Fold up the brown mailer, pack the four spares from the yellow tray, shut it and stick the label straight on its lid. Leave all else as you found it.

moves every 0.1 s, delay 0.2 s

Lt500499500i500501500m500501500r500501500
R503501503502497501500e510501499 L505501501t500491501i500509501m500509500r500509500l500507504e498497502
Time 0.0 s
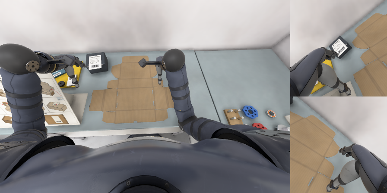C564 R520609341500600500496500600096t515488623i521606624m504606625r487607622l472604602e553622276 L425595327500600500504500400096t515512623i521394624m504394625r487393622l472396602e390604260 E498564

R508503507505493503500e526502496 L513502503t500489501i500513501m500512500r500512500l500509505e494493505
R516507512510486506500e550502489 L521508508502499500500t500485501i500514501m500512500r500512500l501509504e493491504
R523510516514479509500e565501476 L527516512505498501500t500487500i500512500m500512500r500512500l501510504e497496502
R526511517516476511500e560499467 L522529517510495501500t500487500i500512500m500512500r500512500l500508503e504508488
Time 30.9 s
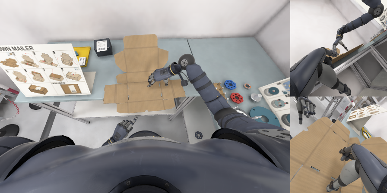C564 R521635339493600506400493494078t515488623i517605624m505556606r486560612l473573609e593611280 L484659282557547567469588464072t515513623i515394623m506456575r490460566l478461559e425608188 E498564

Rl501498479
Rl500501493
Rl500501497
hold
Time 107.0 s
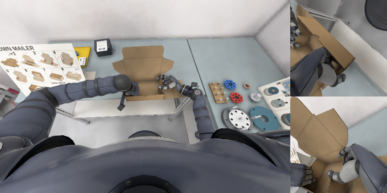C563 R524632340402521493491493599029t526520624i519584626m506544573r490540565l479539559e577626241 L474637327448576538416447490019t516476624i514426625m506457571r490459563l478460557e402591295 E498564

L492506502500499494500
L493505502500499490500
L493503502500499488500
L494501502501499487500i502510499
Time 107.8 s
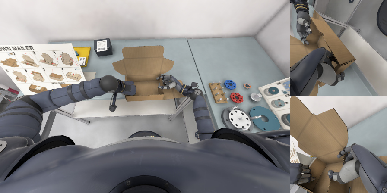C563 R524632339402521493491493599028t526520624i519583626m506543573r490540565l479539559e577626240 L473637326474588539403476490012t516469623i515429625m506456572r490459563l478460557e388588281 E498564

L494498502501500485500
L494499502501499488500
Lt500496499i501507499
Lt500495499i501509499
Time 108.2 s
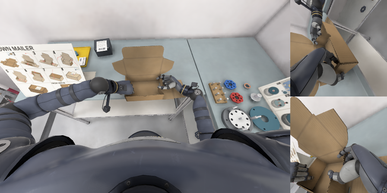C563 R524632340402521493491493599028t526520624i519583626m506543573r490540565l479539559e577626240 L473636326492591540401496489010t516468623i515432625m506455572r490459563l478460557e381586274 E498564

R500501501500500500500 L500501501500500500500t500494498i501510498m500501498r500500499l501500499
Lt500492498i501511497
R500503501 L499500501t501489497i501511497m500501498
Lt501488497i501510497l500500499
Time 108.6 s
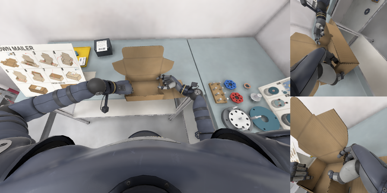C564 R524631340402521493492493599031t523518624i517583626m506544573r490540565l479539559e577626240 L474636326492591540401496489008t516468623i516436625m506455571r490459562l479460557e381586273 E498564

Lt501487496i501511497m500501498r500500499
Lt501486496i502512497
R501510497499499499500 L497501501500500497500t501485495i502513496
R502517494498499499500 L494501501501500494500t501483494i502515495m500501498r500499499
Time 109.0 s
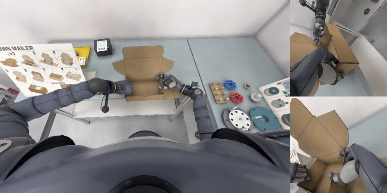C564 R524631340402521493492493599032t522517624i516583626m506544573r490540565l479539559e577626240 L474636326492591540401496489006t516467623i515437625m506455570r490459561l479460556e381586273 E498564

R502518494 L493501501501499491500t501483494i502517494l500500499
L494500502501499489500t501483494i503519493
L496499503501500490500i504522492
L497499503501500493500t502483494i504523492m500501500r499500499l500499499
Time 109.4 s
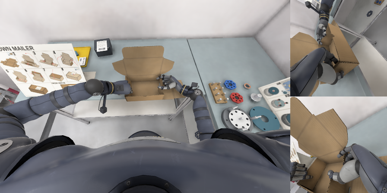C563 R524632339402521493491493599029t527520624i519585626m506544573r490540565l479539559e577626240 L473636326503591541401508489004t515464623i515435625m506455567r490458561l478460555e378584269 E498564

R501514497497499499500
Lt502482493i503525490m500501499
L498499502t503481492i504526489m500500499r500500499
hold
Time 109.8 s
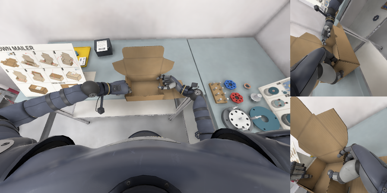C563 R524632339403521493491493599029t527520624i519585626m506544573r490540565l479539559e578626240 L473636326508591541402514489003t515464623i516435625m506456567r490459560l478459554e377583267 E498564

Lt503479491i505528488m500500499l501500499
Li502529487
Lt501478490i501530486r500499499
Lt502477490i503531486m500500499
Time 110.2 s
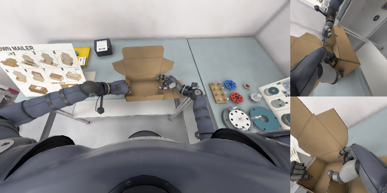C563 R524632339403521493491493599029t527520624i519585626m506544573r490540565l479539559e578626240 L472636326509591541402515489002t517463623i518435626m506456566r490459559l479459553e377583267 E498564

Lt503476489i504532485
L498500502500499498500t503475488i505533484r500500499
L498499502501499495500t504474488
L497499502501500492500t505473487i507534483l500500499
L496498502501500489500
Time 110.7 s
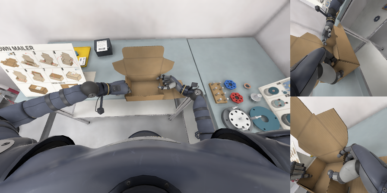C563 R524632339403521493491493599029t527520624i519585626m506544573r490540565l479539559e578626240 L472636326512590541402518489002t515463623i515436625m506456565r490458558l479459553e376582266 E498564

L496498502501500486500t505472486i507536482m500500499l500499499
L496497501501500486500t506471486i508537481r500499499
L496498502501499488500t506471485i507538480e495492495
L497498503502499490500t507471485i508539479m500500499e498504488
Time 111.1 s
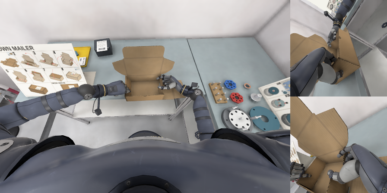C563 R524632339403521493491493599029t527520624i519585626m506544573r490540565l479539559e578626240 L472635326528586542407535490001t514461622i516436625m507456564r490458557l478459552e373577264 E498564

L497497503502499493500t507470484i508538478
hold
Lt506470483i508538477m500500499r500500499l500500499
hold
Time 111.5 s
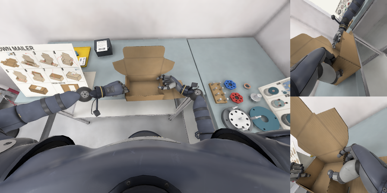C563 R524633339403521493491493599029t527520624i520585626m506544573r490540565l479539559e578626240 L472635326536583543411544490000t515460622i516439625m507455564r490457557l478458552e373579261 E498564

hold
Lt506468482i508536478
L500499502500499500500
L500500502500499504500
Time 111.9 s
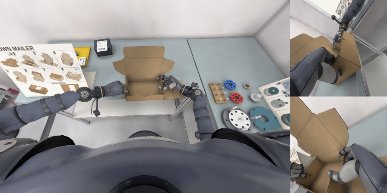C563 R524632339403521493491493599029t527520624i519585626m506544573r490540565l479539559e578626240 L472635326536583543410543490000t516460621i516441624m507455564r490457556l478458551e373579261 E498564

L501498502500499507500t506469483i507535479m500500499
R502514497 L503498501500500509500e501497507
L503500501499500512500
L503501502499499515500t505471484i507533481
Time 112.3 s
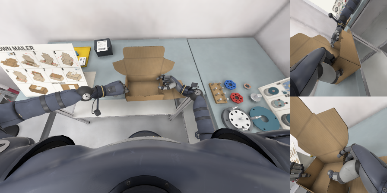C563 R524632339403521493491493599029t527520624i520585626m506544573r490540565l479539559e578626240 L472635326527586543407535490000t516460622i517442624m507455562r490457556l478458551e373576265 E498564

L504502502499499518500t505468483i507534480
L504502502499500520500t504470484i506532482
L503505503499499518500t503476489i505524488r499499499
L502509503499499513500t503474487i505525487
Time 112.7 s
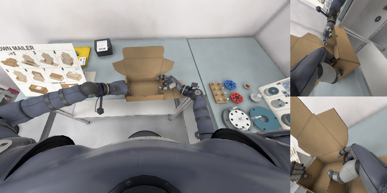C563 R524632339403521493491493599029t527521624i520585626m506544573r490540565l479539559e578626240 L473636326501591542401506489000t517461623i516444623m507455562r490457556l478458551e377582270 E498564

L500514502499500507500t504469484i506528485
L499518502498500502500t504465481i506530483
L498520502498500500500t503465481
L498521502498500500500t502471486i505525487
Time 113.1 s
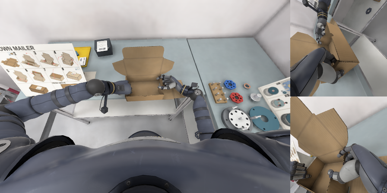C563 R524633340403522493491493599028t527522624i519585626m506544573r490540565l479539559e578626241 L473636327494591542401499489000t517462623i517445623m507455561r489457556l478458551e380584274 E498564

L498522502t501488496i502510496m500500501
Lt501500500i500499500
Lt501501500i500497501
Lt501501499i499495501m500500502
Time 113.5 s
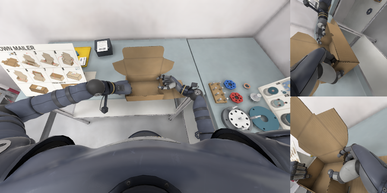C563 R524633340403521493491493599028t527522624i520586626m506544573r490540565l479539559e578626241 L473637328495591542401500489000t517465624i517446622m506454559r489457556l478458551e380585274 E498564

Lt500501499i499495501m500500502
Lt500512500i499486502m501501507r500501502l500501501
Lt499522500i499478502m501501514r500502506l501502505
Lt498521500i499482501m501501516r500502504l501502504
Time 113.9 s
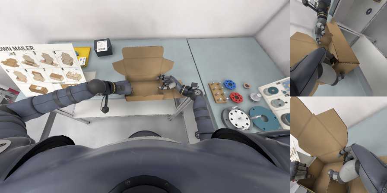C563 R524632339403521492491493599028t527522624i520585626m506544573r490540565l479539559e578626241 L473637328495591542401499489014t517474624i516435625m506456557r490457557l478459551e380585274 E498564

Lt499510500m500497519r500502507l501502504
Li500497500m500498522l501501504
L496520501t500498500r500501505
Li500499500m500498520l500499503
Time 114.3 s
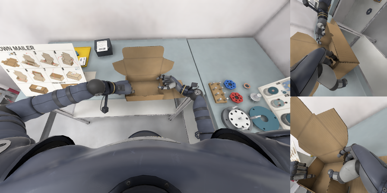C563 R524633340403521493491493599028t527522624i520586626m506544573r490540565l479539559e578626241 L473637327496591542401500489035t515489624i515420625m507457562r490460564l479461557e380585274 E498564

Lm499496521l500500501
Lt500499501m499495522l500500501
Lm499495523
Lm499494523
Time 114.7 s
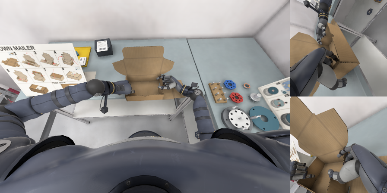C563 R524633340403521493491493599028t527522624i520586626m506544573r490540565l479539559e578626241 L473636327496590543401501489034t515487624i515419625m507458565r490460566l478461559e380584274 E498564

L498523503m498493523
Lm498492523
R502514499 L498523504
L498521504497500501500
L497513503497499499500
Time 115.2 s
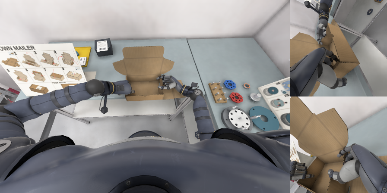C563 R524633340403521493491493599028t527522624i520586626m506544573r490540565l479539559e578626241 L473636327497590543401502489033t515487625i515419625m505459567r490460566l478461559e380584274 E498564

L497504503498499498500m500492522
L498494504499500497500m500490521
L500483503499500496500m499491516
R502514498 L503472500498498497500m499498502
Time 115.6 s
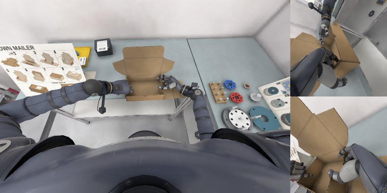C563 R524632339403521492491493599028t527521624i520585626m506543573r490540565l479539559e578626240 L472632326501591542401506488037t515487625i515419625m506451589r490460566l478461559e378581271 E498564

L506466498496494497500m500504492
L511475502490484495500m501506489
L516485509485475493500m501504491e516513518
L519492512482469491500e522519521
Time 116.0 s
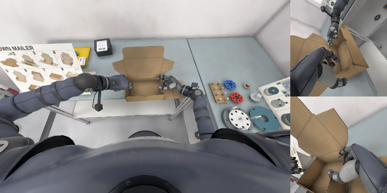C563 R524632339403522493491493599028t527521624i520585626m506544573r490540565l479539559e578626240 L475620326501595532405511470035t515487625i515419625m506454582r490460566l478461559e378580273 E498564

L520494513481466490500
L520496513481466490500m500502495
L519496514481467491500
L520502514485474493500
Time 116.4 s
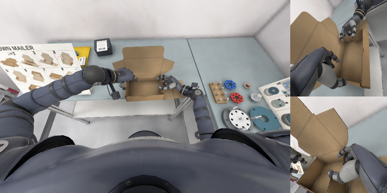C563 R524632339403521493491493599028t527521624i520585626m506544573r490540565l479539559e578626240 L484617330507600505434508425034t515487625i515419625m506456577r490460566l478461559e389589282 E498564

L522508515490482495500
L521513514495490498500
L518514513
L510510508500500500500
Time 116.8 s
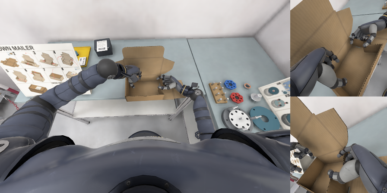C563 R524632339403521493491493599028t527521624i520585626m506544573r490540565l479539559e578626240 L493621335513599494454500411034t515487625i515419625m506457574r490460566l478461559e401596289 E498564

L504504504
hold
hold
hold
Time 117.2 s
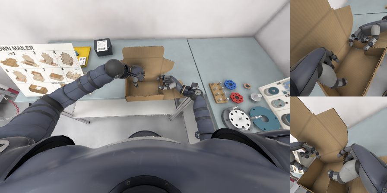C563 R524632339403521493491493599028t527521624i520585626m506544573r490540565l479539559e578626240 L494622336513599494453501412034t515487625i515419625m506457574r490460566l478461559e404597290 E498564

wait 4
L494501499
L484501495
L470500490
L459500487500501501500
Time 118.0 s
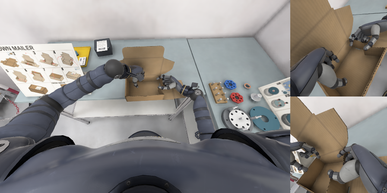C563 R524632339403521493491493599028t527521624i520585626m506544573r490540565l479539559e578626240 L492622336513599494453501412034t515487625i515419625m506457574r490460566l478461559e400596287 E498564

L456501486
L460502487499501500500e462477469
L472506491499501500500
L484511495
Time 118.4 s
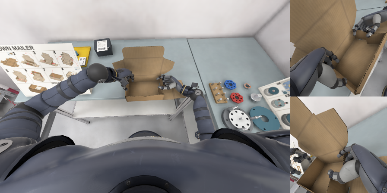C563 R524632339403522493491493599028t527521624i520585626m506544573r490540565l479539559e578626240 L472622329513599494452501412034t515487625i515419625m506457574r490460566l478461559e384589274 E498564

L494513499
L499513501
L500512501
hold
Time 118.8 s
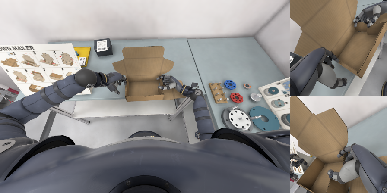C563 R524632339403522493491493599028t527521624i520585626m506544573r490540565l479539559e578626240 L468625327513599494452501412033t515487625i515420625m506457574r490460566l478461559e380587269 E498564

L500510501i500498501
L501507501
L503498502
L509490504i499497501
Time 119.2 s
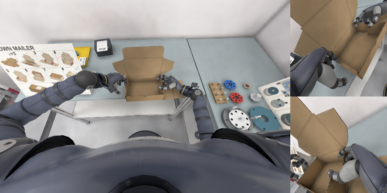C563 R524633339403521493491493599028t527521624i520585626m506544573r490540565l479539559e578626240 L468626328514599496452503412033t515487625i515421625m506457574r490460566l478461559e380587269 E498564

L525490510
L539495515i500501500
R502514498 L548499518
L549501518
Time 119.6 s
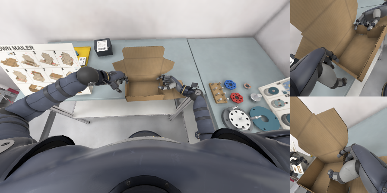C563 R524632339403522493491493599028t527521624i520585626m506544573r490540565l479539559e578626240 L475622330513599494452501412035t515487625i515418626m506457574r490460566l478461559e388591278 E498564

L538502514
L523501509
L511500505500500500500
hold
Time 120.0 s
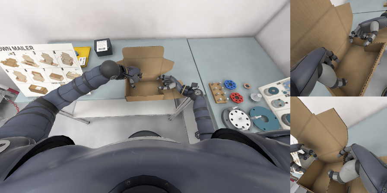C563 R524632339403521493491493599028t527521624i520585626m506543573r490540565l479539559e578626240 L492623336512599493452500412034t515487625i515419626m506457574r490460566l478461559e403597289 E498564

hold
hold
L501510502
L501520503
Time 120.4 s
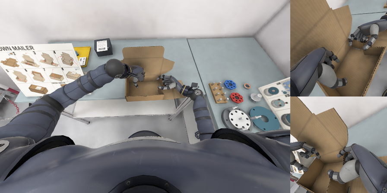C563 R524632339403522493491493599028t527521624i520585626m506543573r490540565l479539559e578626240 L494623336512599493452500412034t515487625i515419626m506457574r490460566l478461559e404597290 E498564

L500532503
L500540503e499510488
L501538502e499509490
L501530502
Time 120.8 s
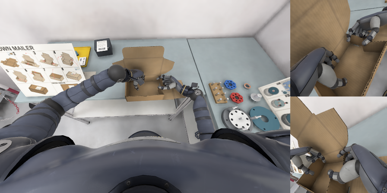C563 R524632339403521493491493599028t527521624i520585626m506543573r490540565l479539559e578626240 L494637337512599493452500412034t515487625i515419626m506457574r490460566l478461559e404601286 E498564

R500511498 L501523502
R499507498t491488501i497500500 L501519501
R498499498t490483501i496504500 L500514501
R499492498499499499500t490474501i498514500m500500501r500500501l500500501 L499516500t500498500
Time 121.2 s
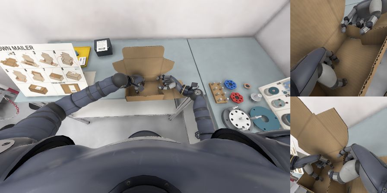C563 R524632339403522492491494599030t525519624i518585626m506544573r490540565l479539559e578626240 L495644338513599493452500413036t515489624i515419626m506457574r490460566l478461559e405603284 E498564

R506485498501499495500t491475500i498518499
R515481498503498490500t492476497i499515498 L498516498t500496500i500499500
R525476497506497483500t495485496i499508498 Lt500495500
R531474496508496479500t498493498 Li500499500
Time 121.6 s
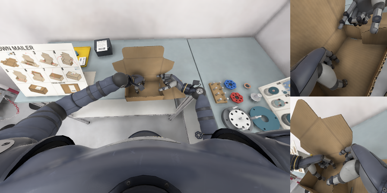C563 R528624337406533491488493599068t516491624i516604624m506544574r490540566l479539559e584624240 L494644338512599493451500413036t515490624i515420625m506457574r490460566l478461559e405603284 E498564

R528479498507496481500t500499500 Lt500495500
R520485503505497487500
R512492511503499493500 Lt500494500
R506498518 Lt501494501
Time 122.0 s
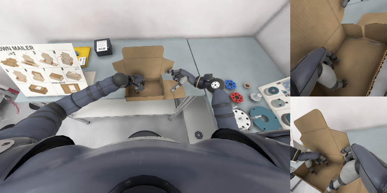C563 R539616336418556492481487597072t515487623i515606624m506544574r490540566l479539559e598618243 L494644338512599493452500413036t515489624i515419625m506457574r490460566l478461559e404603284 E498564

R501500523 Lt501493501
R499501524
R498501517
R498501510500500500500 Lt501493501
